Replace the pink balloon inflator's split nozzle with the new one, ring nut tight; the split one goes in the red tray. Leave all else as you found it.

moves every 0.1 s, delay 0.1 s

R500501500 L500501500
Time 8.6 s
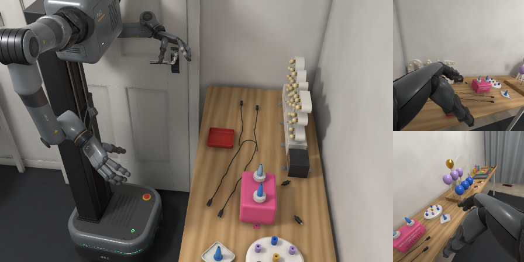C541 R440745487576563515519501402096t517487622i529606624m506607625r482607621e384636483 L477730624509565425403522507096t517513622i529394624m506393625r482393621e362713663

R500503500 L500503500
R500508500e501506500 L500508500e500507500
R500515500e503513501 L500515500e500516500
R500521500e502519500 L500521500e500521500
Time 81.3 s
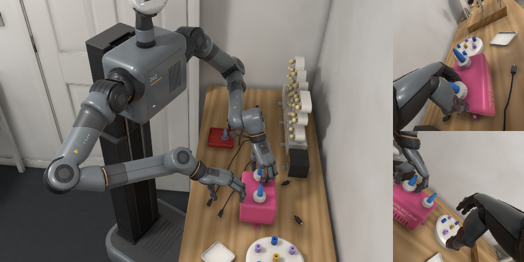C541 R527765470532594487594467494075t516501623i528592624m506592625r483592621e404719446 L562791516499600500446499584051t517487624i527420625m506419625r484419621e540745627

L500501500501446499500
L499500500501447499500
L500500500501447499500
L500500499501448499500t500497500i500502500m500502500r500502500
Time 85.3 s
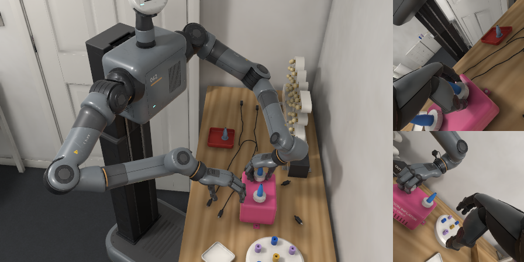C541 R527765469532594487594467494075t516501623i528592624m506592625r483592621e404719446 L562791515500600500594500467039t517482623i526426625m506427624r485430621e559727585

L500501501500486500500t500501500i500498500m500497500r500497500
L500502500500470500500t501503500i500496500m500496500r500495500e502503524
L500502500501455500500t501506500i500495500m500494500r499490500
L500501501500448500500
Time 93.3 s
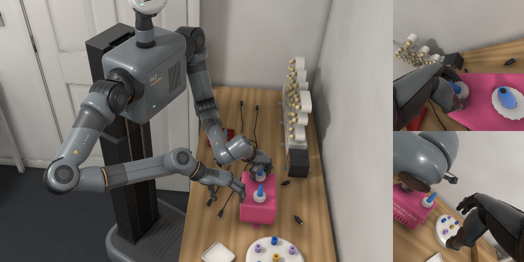C541 R527765469532594487594467494075t516501623i528592624m506592625r483592621e404719446 L562792516500600500419500442040t517481623i526424625m506425624r485427621e511764584

L500501500500522500500m500504500
L500502500500543500500t501486498i499508499m500502499
L499502500500553500500t502473494i499516497m500506498r500501500
L499502500499554501500t503464489i498520495m500509497
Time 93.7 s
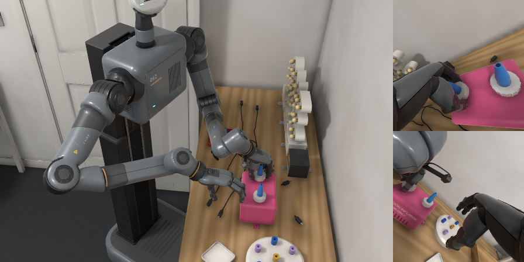C541 R527765469532594487594467495075t516501623i528592624m506592625r483592621e404719446 L562792516500600500402500481038t517481623i526425625m506427624r485429621e514765594

L500502500499554501500t503468490m500510497
L499502500499553500500t504467489i498522494m500513496r500503500e528481549
L499502500499553501500t504469490i498521494
L499502499500554501500t504471491i498520495m500512497
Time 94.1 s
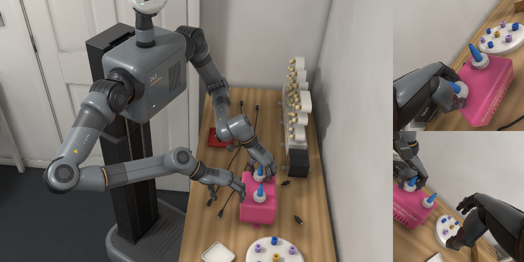C541 R527765470532594487594467495075t516501623i528592624m506592625r483592621e404719446 L562792516501600501419500559035t516478623i526425625m506426624r485431621e523760616

L499502499499554501500t505473492i499518495
L498502499499554502500t505475493i499516496m500511497
L498503499500554502500t506477494i499515496m500510497
L498503499500553501500t506479495i499514497
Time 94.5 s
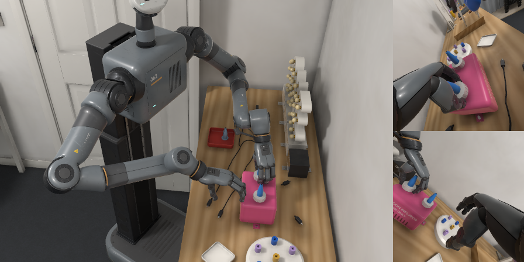C541 R527765470532594487594467495075t516501623i528592624m506592625r483592621e404719446 L563792516501600500488500599036t514478623i526426625m506426624r486433621e541744627

L499503499500553501500m500509498
L498502499500554502500e523484466
L498502500500555502500t504476494i499514497
L498502499500555502500
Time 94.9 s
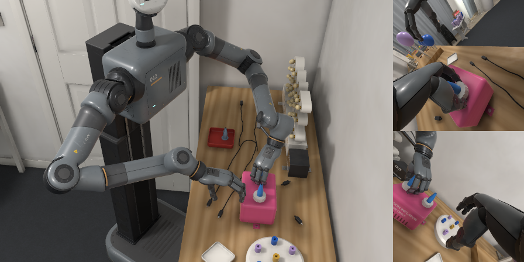C541 R527765469532594487594467494075t516501623i528592624m506592625r483592621e404719446 L563792515501600500563499577036t516480623i526426624m506428624r486433621e556731618

L498502499500554501500t504475493i499515497
L498501500500554501500
L499501500501555501500
L499501500501551500500
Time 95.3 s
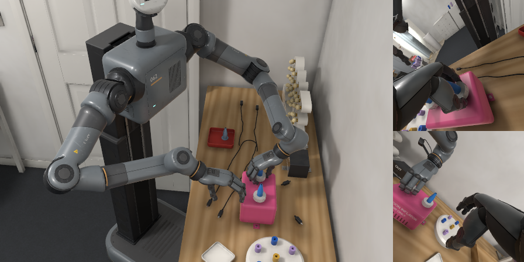C541 R527765469532594487594467494075t516501623i528592624m506592625r483592621e404719446 L563792515500600499600500507036t517479623i526426625m506427624r486433621e560728598

L499501500501532500500
hold
L499501501501502500500
hold
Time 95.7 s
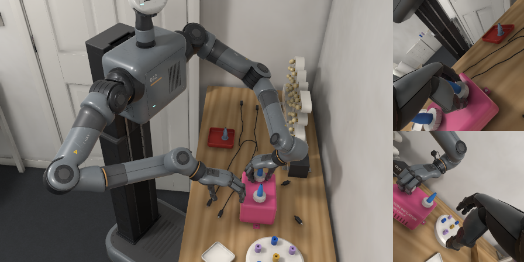C541 R527765469532594487594467494075t516501623i528592624m506592625r483592621e404719446 L563792515500600499595500469036t518479623i526426625m506427624r486433621e559726585

Lt502482496i499512498m500507498
L499501501501501500500t501494499i500504499m500502499
Lt500501500i500499500m500499500r500499500
L500501501500501500500t500501500r500498500
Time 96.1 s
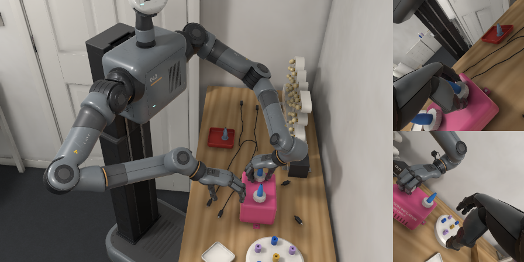C541 R527765469532594487594467494075t516501623i528592624m506592625r483592621e404719446 L562792515500600500595500468037t517480623i526426625m506427624r486433621e559726585

L500501501500500500500t500501500i500498500m500498500r500497500
L500501501500494500500t501501500i500497500m500497500r500497500
L500501500501486500500t501505500i501494500m500494500r499493500
L500501500501471500500t500507500i500496500m500494500r499489500e502502524
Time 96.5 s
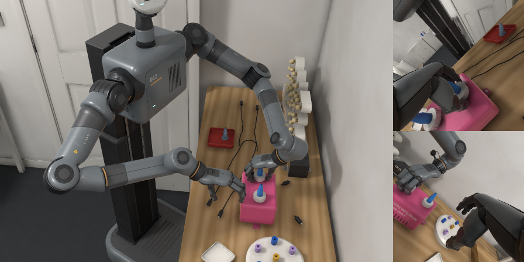C541 R527765469532594487594467494075t516501623i528592624m506592625r483592621e404719446 L562792515500600500596500474042t517483623i526423625m506424624r485430621e559727586

L499501501500456499500
L500501501500448499500t499502500
L500501501500446500500
L500502501500447500500
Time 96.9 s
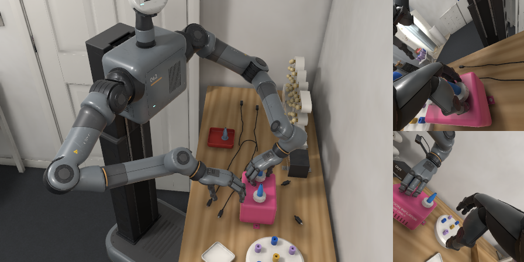C541 R527765470532594487594467495075t516501623i528592624m506592625r483592621e404719446 L563792515501600501592499539052t517488623i527420625m506419624r484420621e559729600

L499502501500447500500t500499500e489502548
L499503501500448499500
L500503501500449499500
L500503500500449499500e475520527
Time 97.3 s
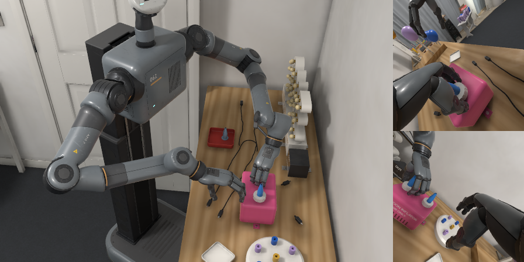C541 R527765470532594487594467495075t516501623i528592624m506592625r483592621e404719446 L562792516500600501538499593051t517487623i527420625m506419624r484419621e555731620

L499502500500450499500m500500501
L499502499500449499500
L500502499500447499500
L501502500500446499500
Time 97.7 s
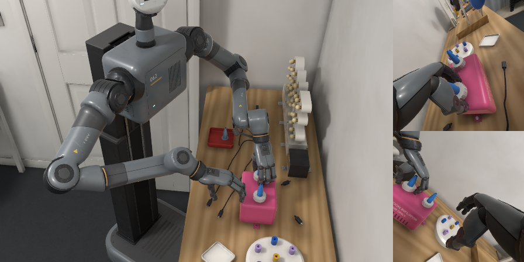C541 R527765470532594487594467494075t516501623i528592624m506592625r483592621e404719446 L562792516499600500463499593051t517487623i527420625m506419625r484419621e542742628

L501502501501447499500
L501502501502447499500
L500502500502446499500
L500502500501446499500
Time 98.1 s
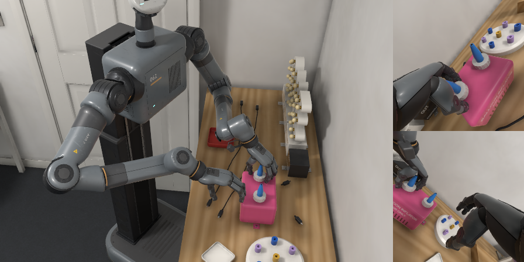C541 R527765470532594487594467494075t516501623i528592624m506592625r483592621e404719446 L562792516499600500408499538051t517487623i527420625m506419625r484419621e526759617

L500501500501447499500t500498500i500502500m500502500r500502500e477512446
L500501500502447499500t500492500i499507500m500508500r501507500
L500501499502448500500t500488500i499512500m500513500r501512500
L500500499501465500500t500492500i499508500m500508500r501508500
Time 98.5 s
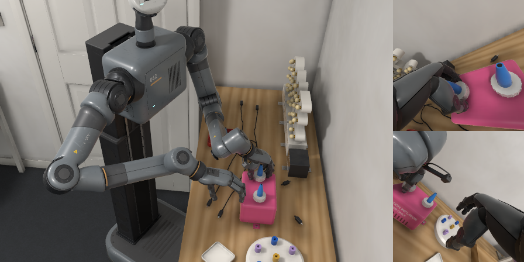C541 R527765470532594487594467494075t516501623i528592624m506592625r483592621e404719446 L562793516500600499408500461043t517484623i526423625m506424625r485423621e515765594

L499500499501486499500t501493499i500503499m500500499
Lt503480495i499510497m500503497
L500501500500501500500t504468490i499517495m500507496
L500501500500517500500t504468490i499519495m500509497
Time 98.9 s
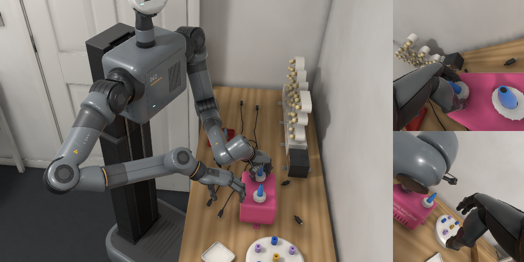C541 R527765470532594487594467494075t516501623i528592624m506592625r483592621e404719446 L562793516500600500419500442037t516480623i526426625m506427624r485430621e511764584

L501501501500536500500t505467489i498521494m500511497r500502500
L501501501500547500500i498522494r500503500
L500501501499550501500
L500502500499550501500e521491550
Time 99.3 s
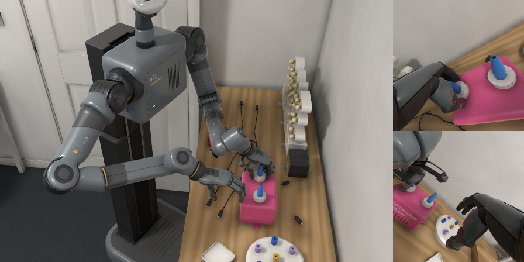C541 R527765470532594487594467495075t516501623i528592624m506592625r483592621e404719446 L562793516500600500400500492035t515478623i526426624m506427624r486432621e515765597

L500502499500550500500
L499502499500550500500
L498502499499550501500e530474538
L498503499499549501500
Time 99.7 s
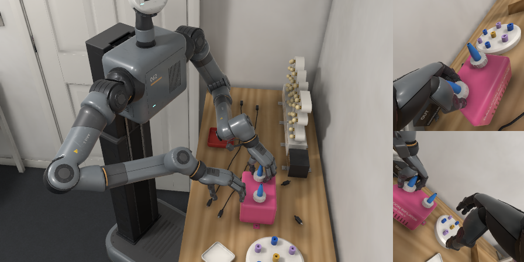C541 R527765470532594487594467495075t516501623i528592624m506592625r483592621e404719446 L563793516501600501422500563035t515478623i526426624m506427624r486432621e525759617

L498503498500549501500
L497503498500549501500
L497503499500550502500
L497503499501550502500
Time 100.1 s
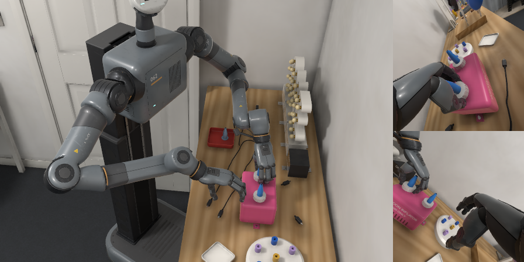C541 R527765470532594487594467495075t516501623i528592624m506592625r483592621e404719446 L563792516501600500485501599035t514478623i526426624m506427624r486432621e541744628

L497504499501549501500t508468489m500511497e531471479
L497503499500549501500e522484471
L497503500501550501500
L497503500501551501500
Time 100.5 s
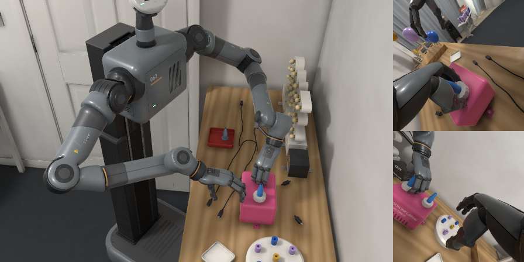C541 R527765470532594487594467494075t516501623i528592624m506592625r483592621e404719446 L563792515501600499555500583035t517479623i526426624m506428624r486432621e555731620

L497503500501551501500
L497502500501544501500
L497502501501536501500
L497502501501532501500
